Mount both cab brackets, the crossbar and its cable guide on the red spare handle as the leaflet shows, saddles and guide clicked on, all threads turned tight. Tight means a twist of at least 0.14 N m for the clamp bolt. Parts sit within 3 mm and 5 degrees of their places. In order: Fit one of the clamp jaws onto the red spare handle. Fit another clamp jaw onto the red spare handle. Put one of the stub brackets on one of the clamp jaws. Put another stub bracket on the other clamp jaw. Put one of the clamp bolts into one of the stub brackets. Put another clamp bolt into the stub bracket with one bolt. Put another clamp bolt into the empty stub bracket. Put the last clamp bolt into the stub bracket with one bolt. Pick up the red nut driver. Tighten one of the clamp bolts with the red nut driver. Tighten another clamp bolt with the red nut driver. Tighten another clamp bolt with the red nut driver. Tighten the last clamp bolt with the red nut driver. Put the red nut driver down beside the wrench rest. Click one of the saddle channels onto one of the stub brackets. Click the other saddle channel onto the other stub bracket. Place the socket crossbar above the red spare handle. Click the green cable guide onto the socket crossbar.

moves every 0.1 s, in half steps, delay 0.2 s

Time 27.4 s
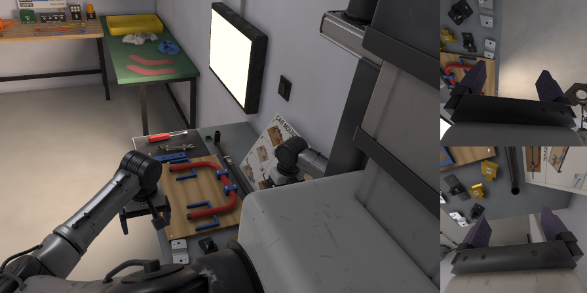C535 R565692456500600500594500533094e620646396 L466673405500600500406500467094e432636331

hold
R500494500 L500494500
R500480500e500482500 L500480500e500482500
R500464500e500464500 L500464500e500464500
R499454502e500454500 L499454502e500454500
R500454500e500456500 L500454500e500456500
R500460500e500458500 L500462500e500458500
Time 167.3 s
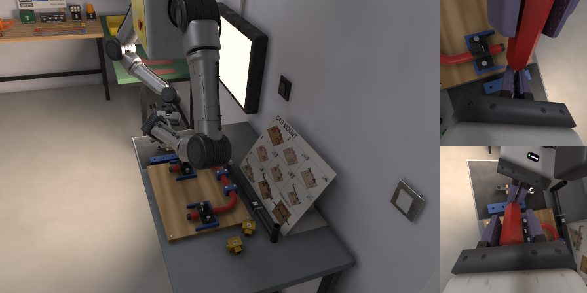C535 R457699546505567574590464526045e504646451 L458712558494574433400500508007e400644632

R500500500500500500460
R500500500500500500466
hold
hold
hold
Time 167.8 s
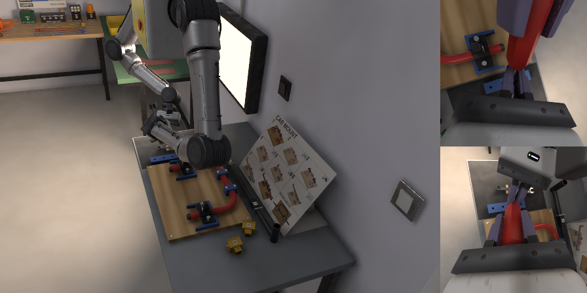C535 R457699546505567574590464526029e504646451 L458712558494574433400500508007e400644632

hold
hold
L500500500500500500521
hold
hold
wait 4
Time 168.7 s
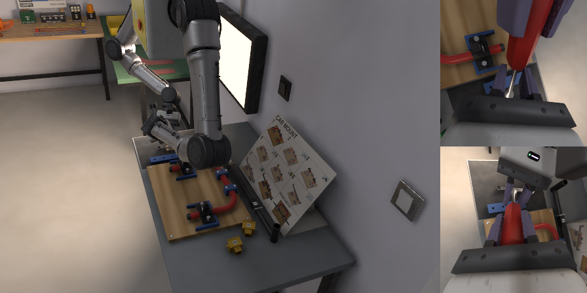C535 R457699546505567574590464526029e504646451 L458712558494574433400500508028e400644632

hold
L500492506
L501482515
L502470530501500498500
L501460543501504496500
L498458563509512488500
L495466583514524480500
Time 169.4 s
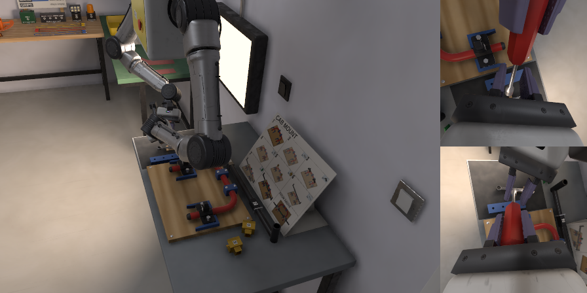C535 R457699546505567574590464526029e504646451 L458706564495575434400501509028e398641638

L490476603522542468500
L486486619532558460500
L481492627537568458500
L479494633538572461500
L480494635540576468500
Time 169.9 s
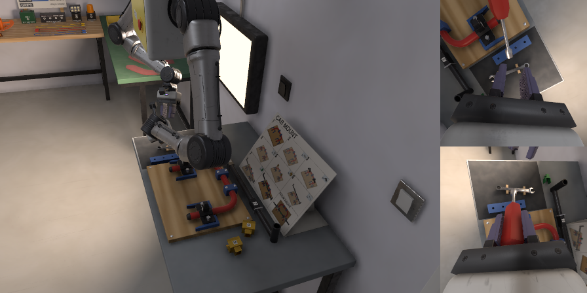C535 R457699546505567574590464526029e504646451 L455700589495588452413520545028e399628662

R500498500501500498500 L481492634539578474500
R505496498496494492500 L483492624537574480500
R510492497491484484500 L484494609535566487500
R517488494482470472500 L489496581526550493500
R523484489473458463500 L492496552518532498500
